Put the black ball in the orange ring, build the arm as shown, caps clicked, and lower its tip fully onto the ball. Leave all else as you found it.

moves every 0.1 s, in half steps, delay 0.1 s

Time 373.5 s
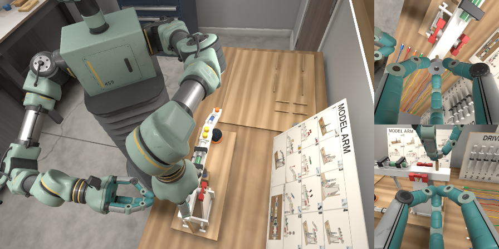C554 R461642295597522491481549415000t500492646i506504647m493504647e344654327 L485632293501600498571501571024t500520646i518490646m482489646e503587362

hold
L501502503
L502506504497500501500
L502508504496500500500
L502508504496500500500
hold
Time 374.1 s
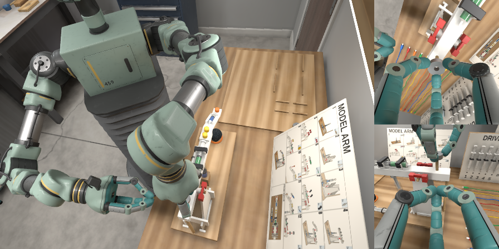C554 R461642295597522491481549415000t500492646i506504647m493504647e344654327 L485633293501600496571502570025t500520646i518490646m482489646e504588362

L501504503
L501502503
L501504503
L500504504
L500506504i494503498m506504497
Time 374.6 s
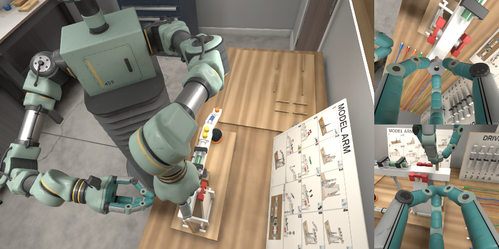C554 R461642295597522491481549415000t500492646i506504647m493504647e344654327 L485635293501600495571503570025t500520646i518490646m482489646e505589362

L500506504
L501506505
L501504505
hold
hold
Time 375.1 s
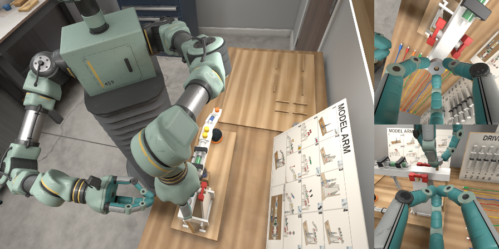C554 R461642295597522491481549415000t500492646i506504647m493504647e344654327 L485637293501600495571503570025t500520646i518490647m482490646e506590362

hold
L499506502
L499512502499500502500
L499518502
L501520503
L501518503
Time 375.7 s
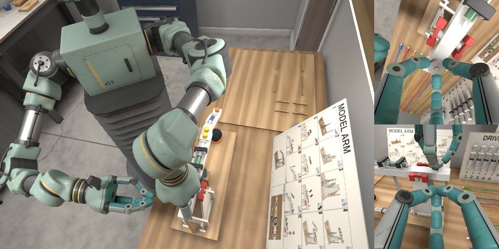C554 R461642295597522491481549415000t500492646i506504647m493504647e344654327 L485639292500600495571503570025t500520646i518490647m482490646e507592362

L501514503t500496499i495503498m505503498
Lt500499499i498501499m502501499
Lt500501500i501500500m499500500
Lt500502500i502499500m498499500
Lt500503500i503498500m497498500
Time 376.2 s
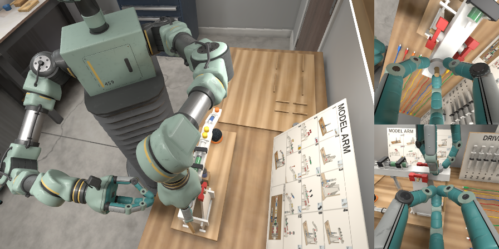C554 R461642295597522491481549415000t500492646i506504647m493504647e344654327 L485642292500600495571503570026t500521646i519489647m482489646e507593362

Lt500504500i503498500m497498500
Li503498500
Lt500503500m498499500
hold
hold
L500498504
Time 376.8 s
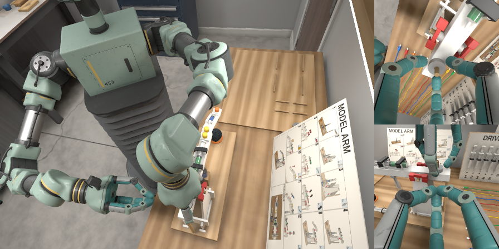C554 R461642295597522491481549415000t500492646i506504647m493504647e344654327 L485642292500600495571503570036t500526646i523487647m478487646e507593362

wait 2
L500494504
L500490504
L500478504
L500466504
L500458504
L500456504
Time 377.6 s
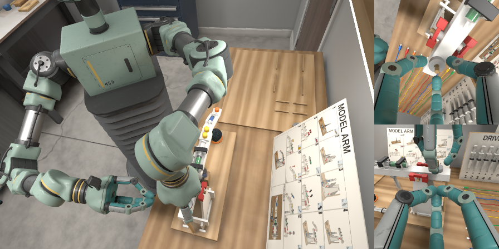C554 R461642295597522491481549415000t500492646i506504647m493504647e344654327 L485639292500600495571503571036t500526646i523487647m478487646e507592362

L500462504
L501470503
L500482504
hold
hold
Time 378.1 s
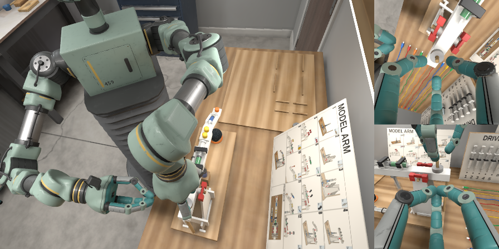C554 R461642295597522491481549415000t500492646i506504647m493504647e344654327 L485632292500600495571503570036t500526646i523487647m478487646e504587362

hold
L513498517
L528498535
L555498563
L576498587500500500500
